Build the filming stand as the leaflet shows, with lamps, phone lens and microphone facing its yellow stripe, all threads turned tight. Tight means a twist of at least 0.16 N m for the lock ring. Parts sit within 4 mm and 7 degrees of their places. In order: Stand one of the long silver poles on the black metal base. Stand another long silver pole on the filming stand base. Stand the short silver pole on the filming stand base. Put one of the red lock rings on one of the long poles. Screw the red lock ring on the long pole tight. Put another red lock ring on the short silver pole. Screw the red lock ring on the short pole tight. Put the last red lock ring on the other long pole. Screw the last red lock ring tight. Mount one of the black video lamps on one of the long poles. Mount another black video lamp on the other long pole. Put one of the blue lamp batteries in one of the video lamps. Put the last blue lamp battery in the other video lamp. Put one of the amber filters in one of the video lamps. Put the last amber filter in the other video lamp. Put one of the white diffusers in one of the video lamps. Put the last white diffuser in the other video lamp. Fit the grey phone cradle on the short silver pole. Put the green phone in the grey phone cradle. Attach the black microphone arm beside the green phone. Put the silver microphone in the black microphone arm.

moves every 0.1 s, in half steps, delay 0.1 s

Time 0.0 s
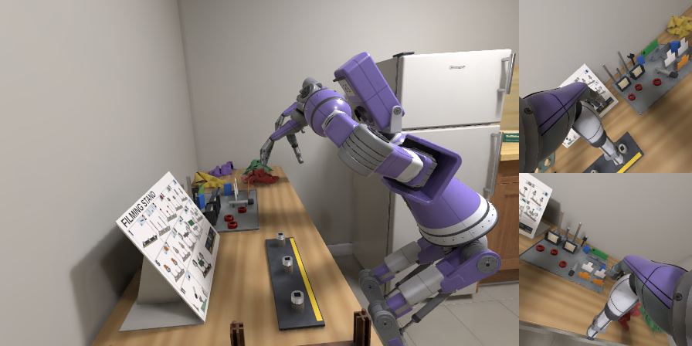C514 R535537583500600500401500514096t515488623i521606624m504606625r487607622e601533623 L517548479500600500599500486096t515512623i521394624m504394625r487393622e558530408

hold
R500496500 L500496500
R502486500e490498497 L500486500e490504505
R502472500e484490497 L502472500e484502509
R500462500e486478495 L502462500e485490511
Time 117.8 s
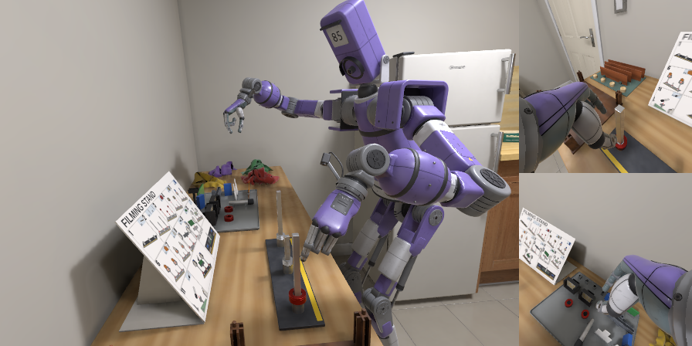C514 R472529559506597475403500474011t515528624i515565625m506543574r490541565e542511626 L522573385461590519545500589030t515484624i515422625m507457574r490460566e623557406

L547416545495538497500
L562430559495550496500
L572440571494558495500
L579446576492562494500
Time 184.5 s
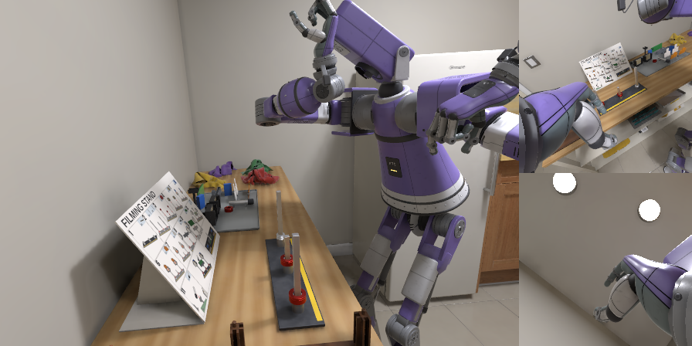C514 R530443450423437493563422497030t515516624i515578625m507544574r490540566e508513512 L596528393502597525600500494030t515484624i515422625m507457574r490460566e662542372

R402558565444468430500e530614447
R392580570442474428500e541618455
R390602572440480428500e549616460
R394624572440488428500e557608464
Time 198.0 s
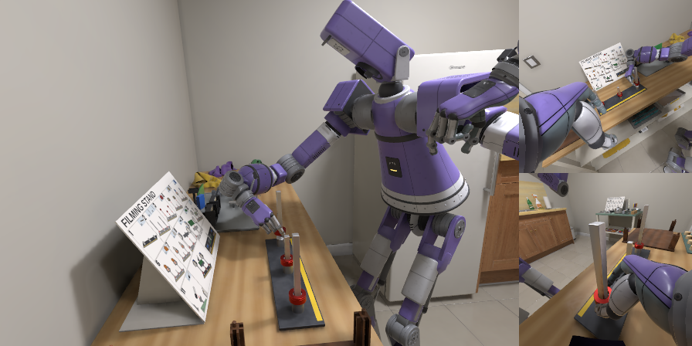C514 R510602463555582517531498405021t515522624i515570625m507545562r490544556e527567526 L596528393502597525600500494030t515484624i515422625m507457574r490460566e662542372

R500502500502500496500t501511498i502489498
R502504500502498492500t501512498i502487498
R502506500
R500508500
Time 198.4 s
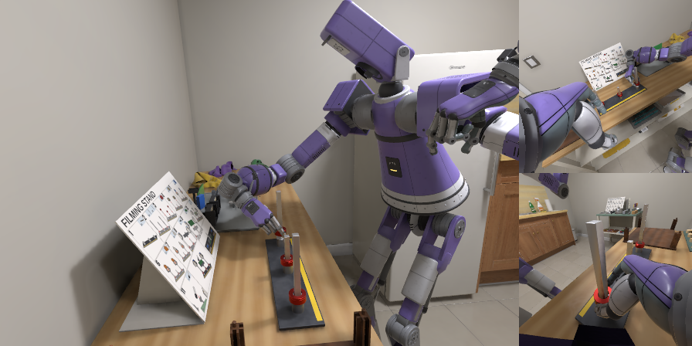C514 R511603463558580518532498405021t515522624i515571625m507545562r490544556e527567525 L596528393502597525600500494030t515484624i515422625m507457574r490460566e662542372

R500508500
R500508500i502488497
R500508500t501511498i502489497
R500508500i501489497
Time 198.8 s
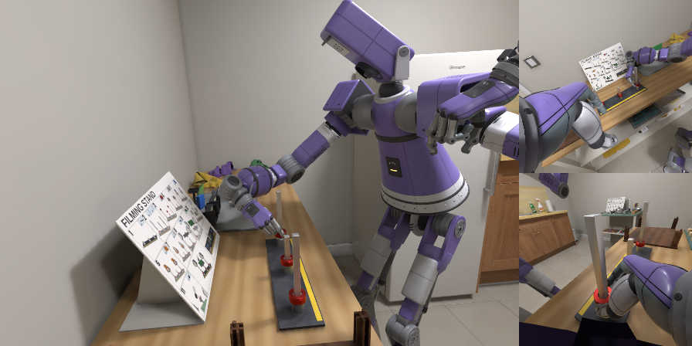C514 R511605463558580518532498405021t515522624i515570625m507545562r490544556e527567525 L596528393502597525600500494030t515484624i515422625m507457574r490460566e662542372

hold
R500500500t500514497i501486497
Rt500517496i502483496
hold
Rt501518496i502482496
hold
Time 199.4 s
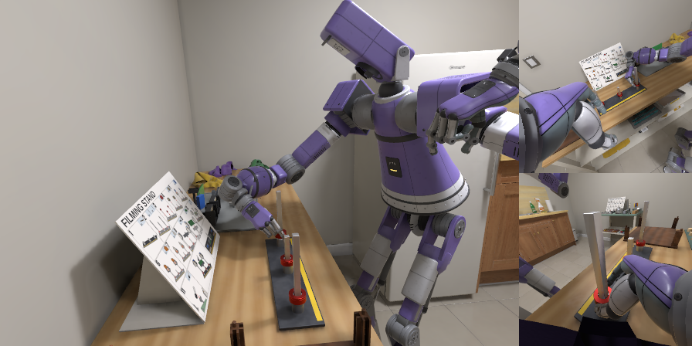C514 R511605463558580518532498405020t516522624i515570625m507545562r490544556e527567524 L596528393502597525600500494030t515484624i515422625m507457574r490460566e662542372

hold
R496502504502538502500t501515497i503485496
R494502510504578506500t500506499i501494499
R496502514504600504500t499501500i499501500
R498502514502608502500
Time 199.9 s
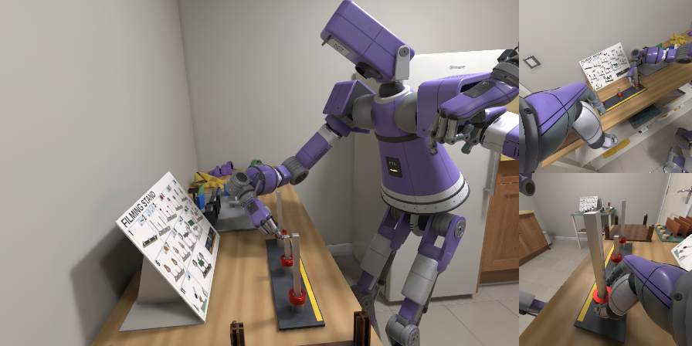C514 R510605463559581498497500400021t516522624i516571626m507545562r490544556e532572534 L596528393502597525600500494030t515484624i515422625m507457574r490460566e662542372

R502502514500616500500e618542606
R508500512498620500500t500501500e637544575
R512498508498616500500e645548529
R512498504498608502500i501498500e649554477
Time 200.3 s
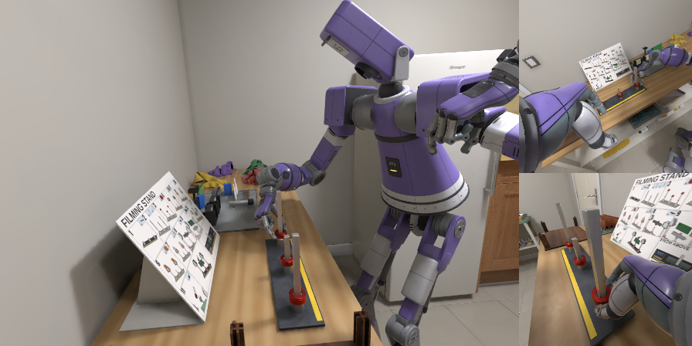C514 R510606464539581456424501435023t514520625i514572626m507545562r490544556e555580555 L596528393502597525600500494030t515484624i515422625m507457574r490460566e662542372

R510500502498602502500t502502499e656556427
R510500502500602500500t502503499i501497499e647544401
R510500502500598500500t502498499i500502499e611522406
R510498500500596500500t502497500i500504500e575512413
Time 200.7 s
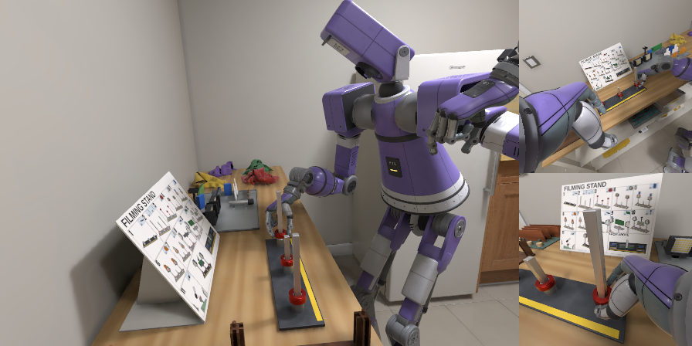C514 R511606464499581441400501503023t515520624i515572625m507545562r490544556e586591544 L596528393502597525600500494030t515484624i515422625m507457574r490460566e662542372

R506496498500566502500i500504500e519506459
R498498498500500502500t500498500i500504500m500500501r500499501
R492502502502444500500t499500500i500502500m500499505r500498505
R490500502500412500500m500499506r500497506
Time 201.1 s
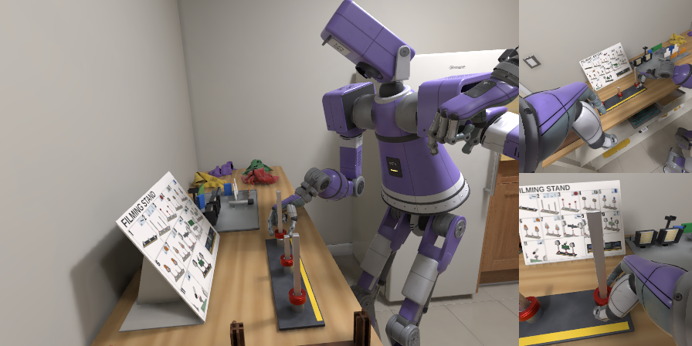C514 R511605464484581443404500527029t516517624i515576625m507545563r490543556e591592537 L596528392502597525600500494030t515484624i515422625m507457574r490460566e662542372

R490498498500402500500m500500506r500498507
R490496498498404500500i500499500m499500506r500499505
R490496498498408498500m499500505r500500504
R488496500500410498500m500500504
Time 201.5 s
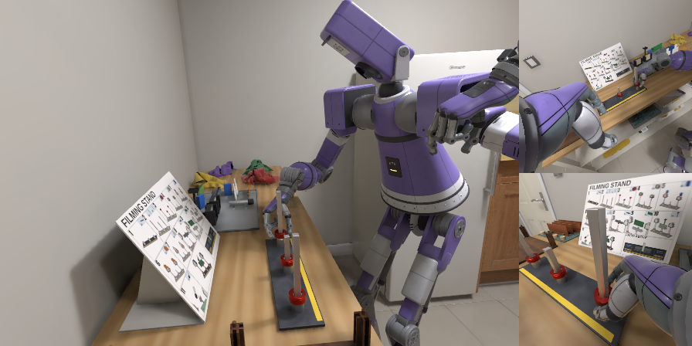C514 R511606464523581447408500461028t516517624i515576625m506544571r490540564e564580562 L596528393501597525600500494030t515484624i515422625m507457574r490460566e662542372

R488496498500410498500m500500502e392438490
R488496494498410498500e416474449
R494496490496402498500e421492413
R496496488498394498500
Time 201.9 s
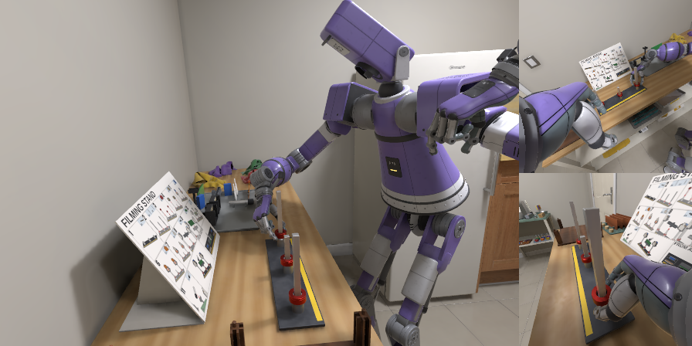C514 R510606464551581472451501413028t516517624i515576625m506544574r490541566e541567562 L596528393502597525600500494030t515484624i515422625m507457574r490460566e662542372

R498494486498392500500t499505500i500495500
R502494486498398500500
R502494492
R500496500500516500500t500502500i500496500
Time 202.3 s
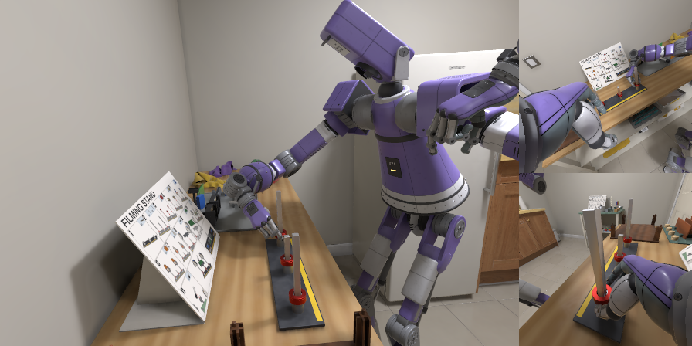C514 R510605463558581512520500402023t515521624i515573625m506544574r490541566e526564536 L596528392502597525600500494030t515484624i515422625m507457574r490460566e662542372

R500502510500576500500t501510498i501490498m500500498r500500498
R502502514500602500500t502518496i502482495m500500497r500500497
R502500514500606500500m500500497
R504500510500602500500i502483496m500500497r500500497
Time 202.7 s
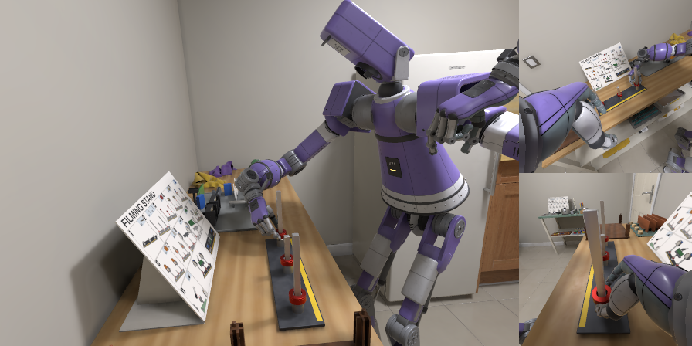C514 R510606464556581482468501405020t515523624i515571625m506544572r490541563e533567550 L596528393502597525600500494030t515484624i515422625m507457574r490460566e662542372

R506500508500594500500t501513498i501485497m500500497r500500497
R508498506498588500500i501487497m500500497e576520548
R512498502496586500500t501512498i501488498m500500497r500500497e604562507
R510500500498584502500t501509498i501491498m500500497e627590464
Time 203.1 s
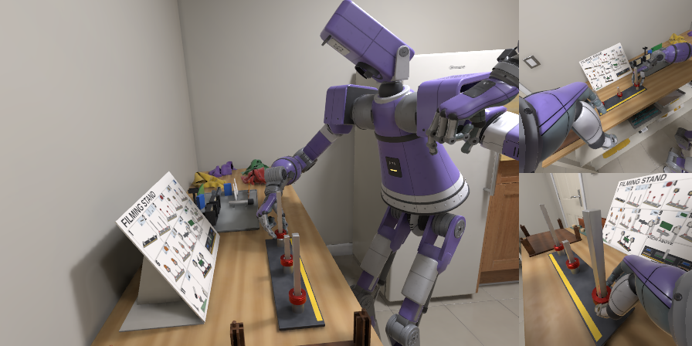C514 R510605464532581452416501445020t514522624i515571625m506544568r490541560e548568567 L596528393502597525600500494030t515484624i515422625m507457574r490460566e662542372

R510500500500590502500t502507499i501493499m500500497r500501497
R510500500500598500500t502504499i501496499
R510500500500602500500t501502500i500498500m500501500r500501500e645572361
R508500498500596500500t500501500i500501500m500500502r500499502e615544358
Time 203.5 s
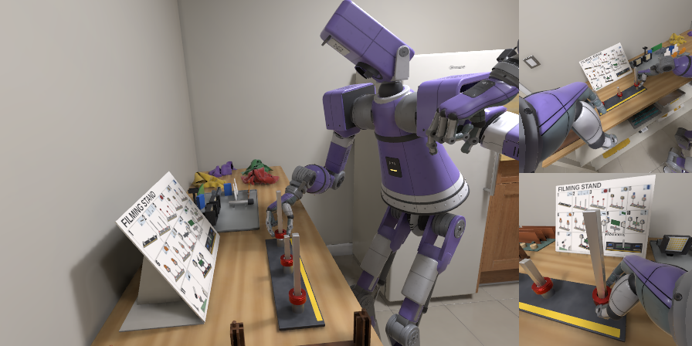C514 R511605464496581441400501508021t514521624i515571625m506544565r490542557e576587554 L596528393502597525600500494030t515484624i515422625m507457574r490460566e662542372

R504500496500540502500t500501500e542514441
R496500498500470502500t501500500i500502500r500499501
R488502502500422500500t500498500i500502500
R488500500500404500500t500496500i500503500e358430637
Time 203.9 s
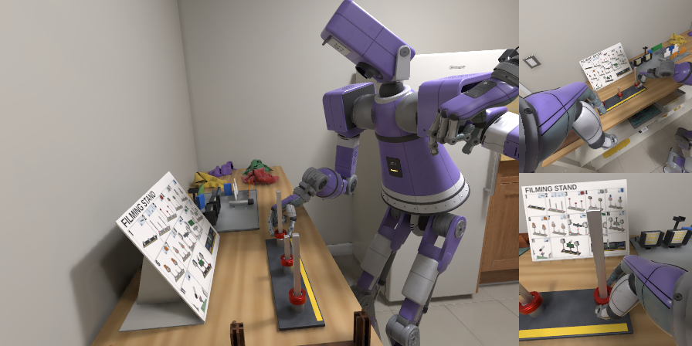C514 R511606464489581442402500518024t514520624i515573625m506544567r490540559e586591543 L596528392502597525600500494030t515484624i515422625m507457574r490460566e662542372

R490498498500404500500e348408617
R492496498500410498500e359400581
R492496498498416498500i500501500m500500503r500500503e375406542
R490496500498432498500t501500500m500500505r500500505
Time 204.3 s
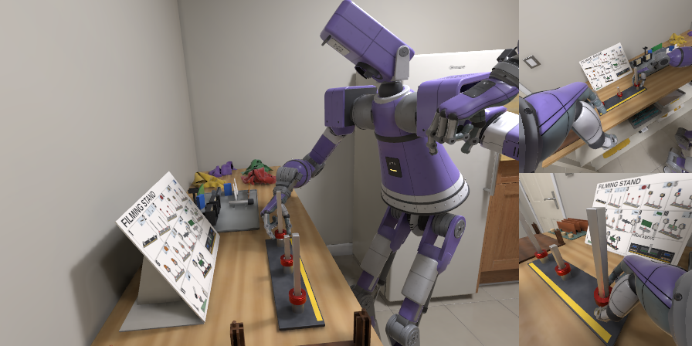C514 R511606464527582449412500453028t514517624i515576625m506544567r490540559e556574566 L596528393501597525600500494030t515484624i515422625m507457574r490460566e662542372

R490496500498452498500t501501500m500500506r500500505
R496498498498466500500r500500504
R498498498500470500500
R498498498500472500500m500500501
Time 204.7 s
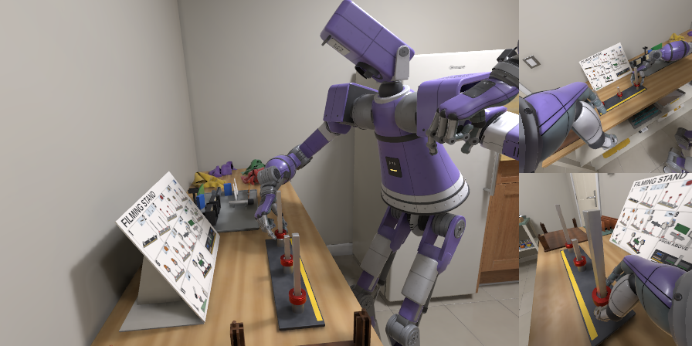C514 R510606464543581461433500426028t514517624i515576625m506544573r490540565e542564567 L596528393502597525600500494030t515484624i515422625m507457574r490460566e662542372

R498500496500472500500m500500501
R498500496500472500500
R498500496500472500500
R498500496500468498500
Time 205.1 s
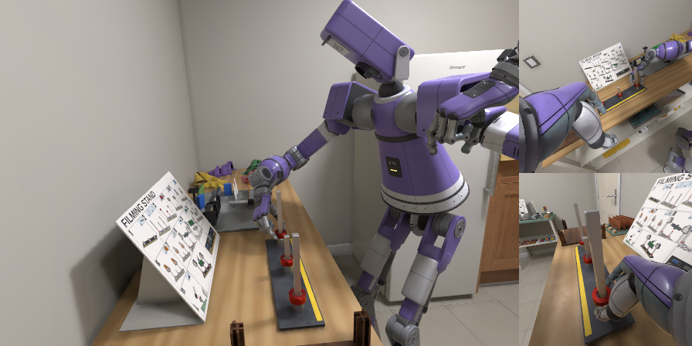C514 R510605464550581470449500414028t514517624i515576625m506544574r490540566e538564562 L596528393502597525600500494030t515484624i515422625m507457574r490460566e662542372

R498502494500442500500
R498500490500412500500t500502500i500497500
R498498488500400500500t500505500i500495500
R500496488500408500500t500501500i500498500
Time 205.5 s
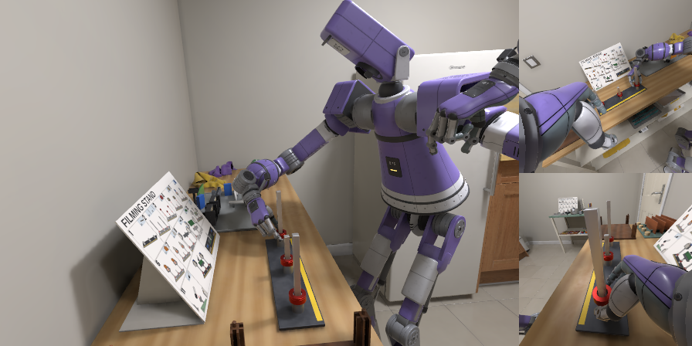C514 R510606463559581497496500400026t514518624i515575625m506544574r490540566e530565548 L596528393502597525600500494030t515484624i515422625m507457574r490460566e662542372

R502496494500442500500t501507499i501493499m500500499
R502498498502476500500t502516496i502483496m500500497r500500497
Rt502525493i503476493
Rt502521495i503478494m500500497r500500497
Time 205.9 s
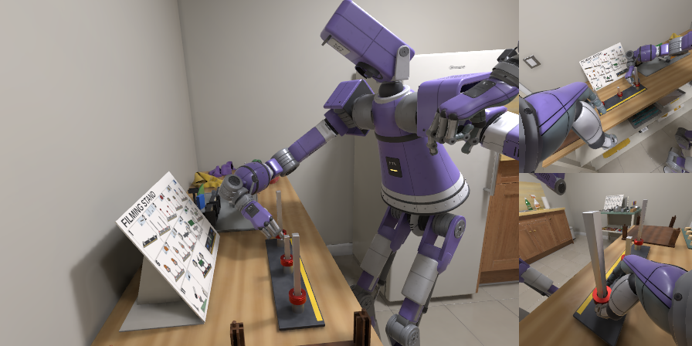C514 R510605463556581518530500405020t515523624i515571625m506544572r490540564e522561530 L596528393502597525600500494030t515484624i515422625m507457574r490460566e662542372

R500500500500504502500t502518496i503481495m500500497r500500497
R498500504500532502500t502516497i502483496m500500497
R498502510500568500500t501514497i501486497m500500497r500500497
R498502514500594500500t501512498i501489498m500500497r500501497e555518634
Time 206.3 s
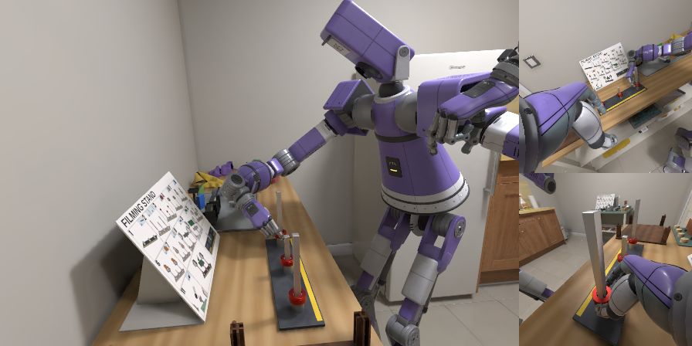C514 R510605463558581509515500401020t515522624i516571625m506544568r490540561e523562533 L596528392502597525600500494030t515484624i515422625m507457574r490460566e662542372

R500502514502604500500t501510498i501490498m500500497
R502502512500604500500t501508499i501492499m500500497r500501498
R506502510498594500500t500506499i500493499r500501498e573506590
R508502508498588500500t500506499i500494499m500501498e580522559
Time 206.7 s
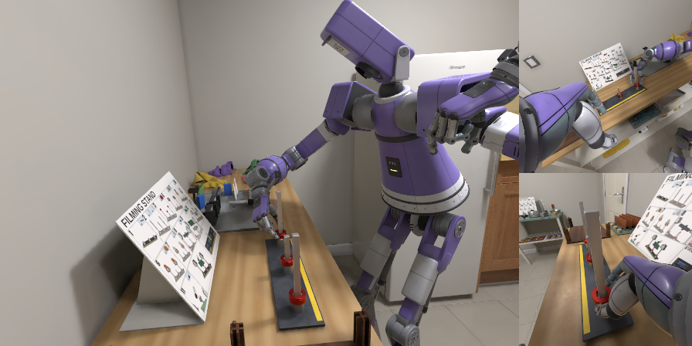C514 R510605464549581469446501416020t515522624i516571625m506544565r490542558e536564560 L596528393501597525600500494030t515484624i515422625m507457574r490460566e662542372

R508502504498584500500t500505499i500495499m500501500r500501500e587544529
R510502500498580500500m500500501r500500501e612578488
R508502502500584500500t501504499i500496499m500500502r500500502e636600449
R508502502500592500500t502506499i500494499m500500502
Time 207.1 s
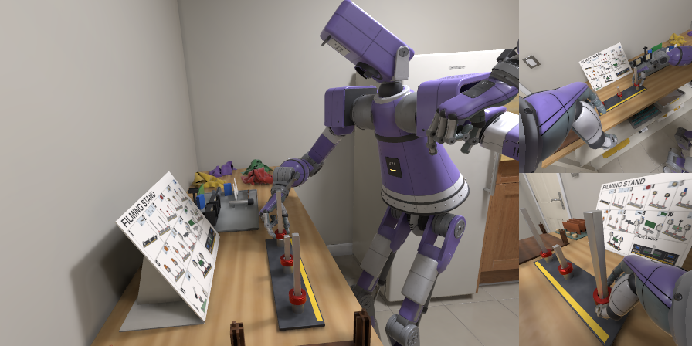C514 R511605464523581446408500461021t514522624i516571625m506544564r490542557e555573567 L596528393502597525600500494030t515484624i515422625m507457574r490460566e662542372

R508502502500598502500m500500501
R508502500502598500500t500503500i500498500m500500499r500500499e637562361
R508502498502588500500t499500500i500501500e602536369
R502502500502528500500t499499500i500502500e525510461
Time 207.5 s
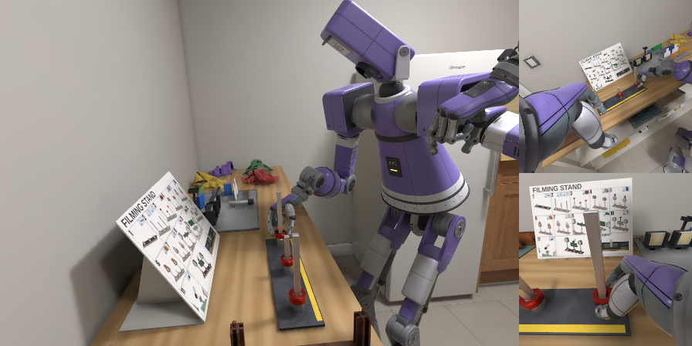C514 R511605464484581443404501527022t513520624i515571625m506544565r490542558e585590545 L596528393502597525600500494030t515484624i515422625m507457574r490460566e662542372

R494502500502462500500i500503500
R490500504500440500500t501498500i501502500
R494498502498454500500t500498500i500503500
R498498500500464500500t500499500i500502500e444472558
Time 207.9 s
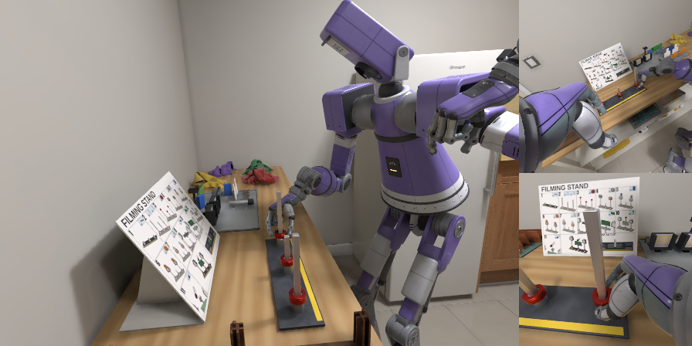C514 R511606465495581442400500509027t514518624i516574625m506544564r490542557e581589548 L596528393502597525600500494030t515484624i515422625m507457574r490460566e662542372

R498500498500466500500
R494500500500464500500t501500500m500499503r500499503
R494500500500466500500m500500506r500499505
R496500498500458500500m500499507r500499506
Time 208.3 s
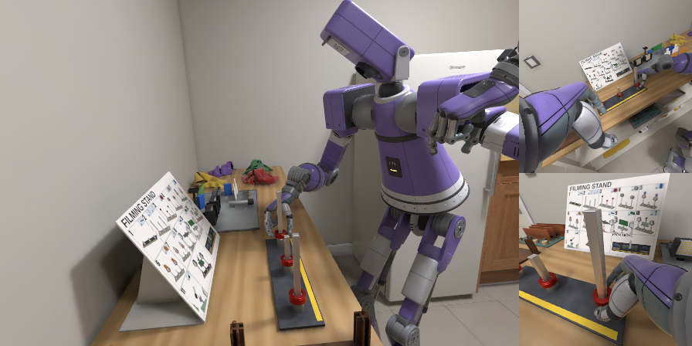C514 R510605464509581442401500484027t514517624i515576625m506544566r490542559e570583559 L596528393502597525600500494030t515484624i515422625m507457574r490460566e662542372

R496502496500438500500t501500500m500500506r500499505
R492500496500424498500m500500504r500499504
R488498500500418498500e390424512
R488498498500416498500e411452477
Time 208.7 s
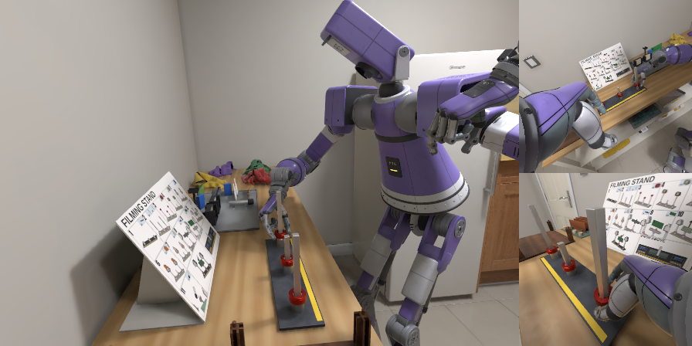C514 R511606464534582453419501442027t515517624i515576625m506543573r490540565e551571567 L596528393502597525600500494030t515484624i515422625m507457574r490460566e662542372

R490498494498414500500e428482442
R494498490498408500500
R498498486498398498500
R500496486498394498500t500505500i500495500
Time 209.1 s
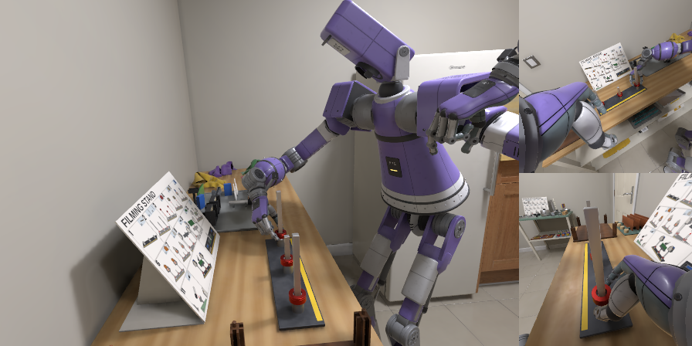C514 R510606464556581483470501405027t515517624i515576625m506544574r490540566e535565557 L596528393502597525600500494030t515484624i515422625m507457574r490460566e662542372

R502496486500400500500
R502496494502452500500t500501500i500499500
R502498504502524500500t501507499i501493499m500500499r500500499
R500502512502580502500t501516497i501485497m500500497r500500497
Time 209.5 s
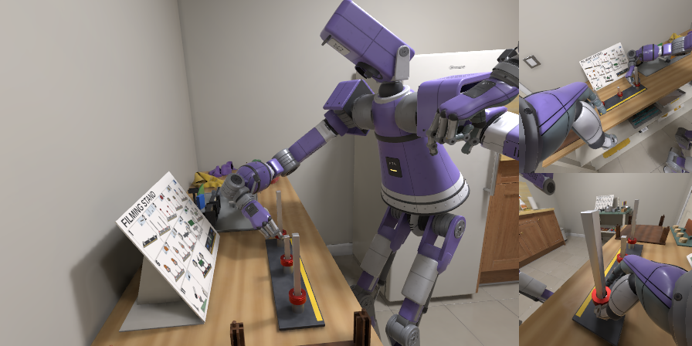C514 R510605463558581510518500402023t515520624i515573625m506544574r490540566e524562534 L596528392502597525600500494030t515484624i515422625m507457574r490460566e662542372

R500502514500602502500t502523494i502478494
R502502512500606500500t502520495m500500497r500500497
R506502510500596500500t502518496i502482495m500500497r500500497e571502602
R508502508498594500500t501513497i502486497m500500497e579514573
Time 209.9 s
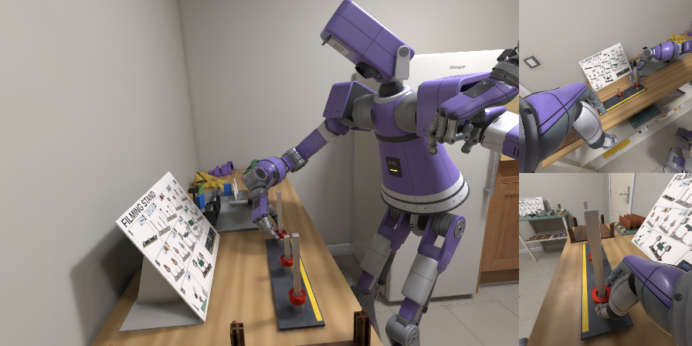C514 R510606464551581472451501413019t515523624i515571625m506544570r490540562e536565558 L596528393501597525600500494030t515484624i515422625m507457574r490460566e662542372

R510502506498590500500t501511498i502489498m500500497r500500497e589536541
R510500502498584500500t501510498i501491498m500500497r500501497e610570498
R510500500498586500500t501508499i501492499m500500497e631594460
R510502500498594502500m500500497r500501498e649602421
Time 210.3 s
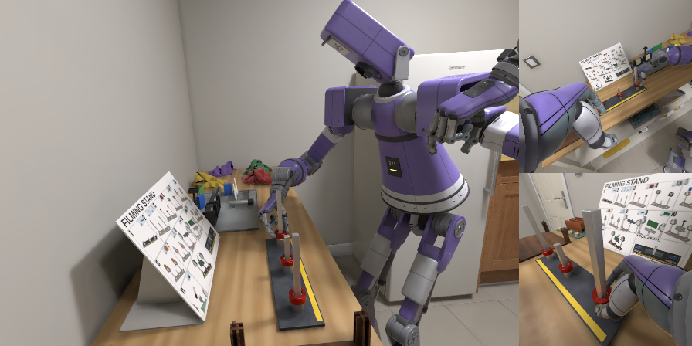C514 R510606464524581447409501459021t514522624i515571625m506544566r490541558e554572567 L596528393502597525600500494030t515484624i515422625m507457574r490460566e662542372

R510502498500600502500t502507499i501494499e652590383
R510502498500602500500t501503499i500498499m500500501e643568359
R508500496500592500500t500501500i499501500r500500501e609540362
R502500496500536502500t500499500i500502500e534512449
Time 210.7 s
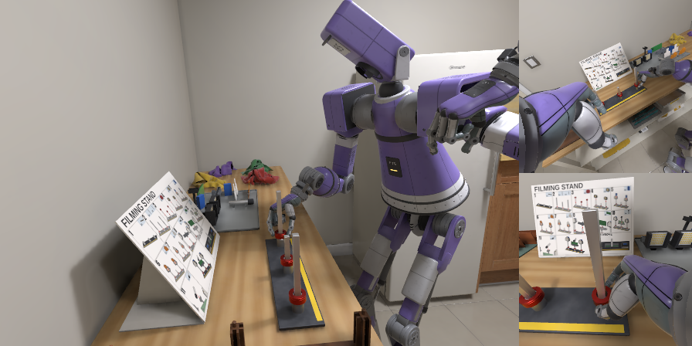C514 R511606465485581443403501526022t513521624i515571625m506544565r490541557e583590546 L596528393501597525600500494030t515484624i515422625m507457574r490460566e662542372

R494500498500468502500i500502500
R490500504500442500500t500498500i500501500
R492496504500452500500t500498500i500502500
R496496500500462500500
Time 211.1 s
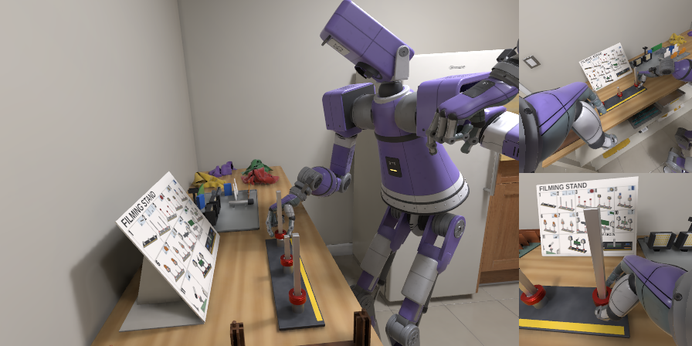C514 R511606464494581442401500510026t513518624i515574625m506544566r490541558e581589548 L596528393502597525600500494030t515484624i515422625m507457574r490460566e662542372

R498498498498466500500
R496500500498466500500m500500502r500499501
R496500502500466500500t501500500i500501500m500500505r500499504
R496498500500460500500m500500506r500499506
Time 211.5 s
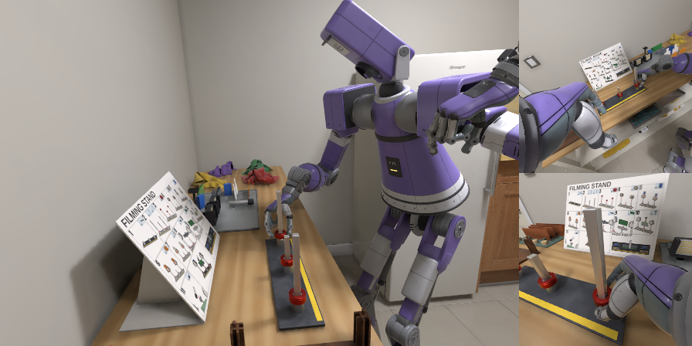C514 R511606464509581442401500485027t514518624i515575625m506544567r490541559e570583559 L596528393502597525600500494030t515484624i515422625m507457574r490460566e662542372

R496500496500442500500
R494500496500428498500m500500503r500500503
R488500498500420498500m500500502r500500502
R488498498498418498500
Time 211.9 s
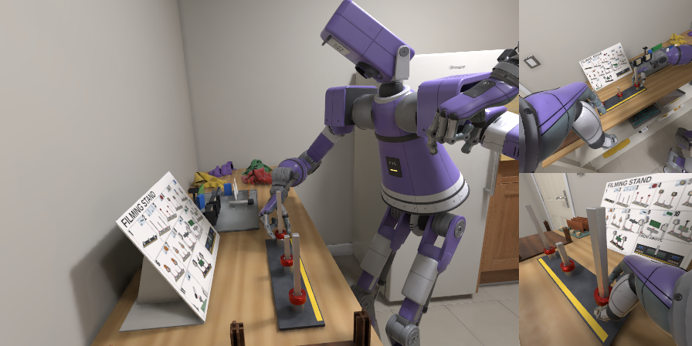C514 R511606464533582452417501444027t514518624i515576625m506544573r490540565e553571567 L596528393502597525600500494030t515484624i515422625m507457574r490460566e662542372

R490498494498418500500
R494498490498412500500m500500501
R498498486498400498500t501500500
R500496486500396498500t501504500i500496500
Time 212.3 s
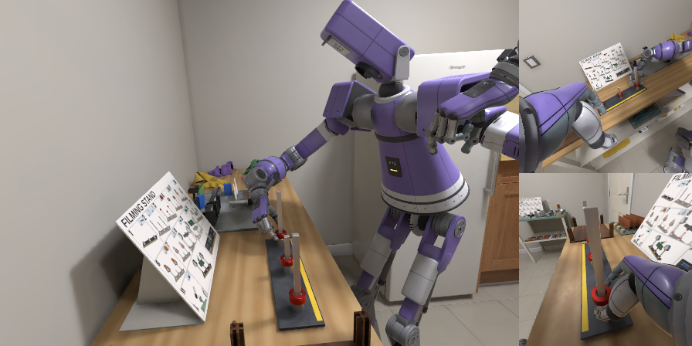C514 R510606464555581480465500406027t514518624i515576625m506544574r490540566e535564559 L596528393502597525600500494030t515484624i515422625m507457574r490460566e662542372

R502496486500398500500t501505500i500495500
R504496490500420500500t500501500i500499500
R504498496500454500500t500509499i501491499m500500499r500500499
R502500500t501518496i502483496m500500497r500500497
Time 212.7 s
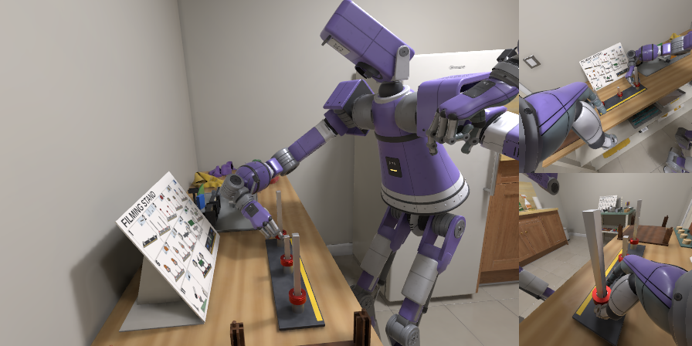C514 R510605463557581516528499404023t515520624i515574625m506544574r490540566e523561533 L596528392502597525600500494030t515484624i515422625m507457574r490460566e662542372

Rt502524493i503476493
Rt502519495i503479494m500500497r500500497
R500500502502514500500t501516496i502481495m500500497r500500497
R498502506502546500500t502514497i502483496m500500497
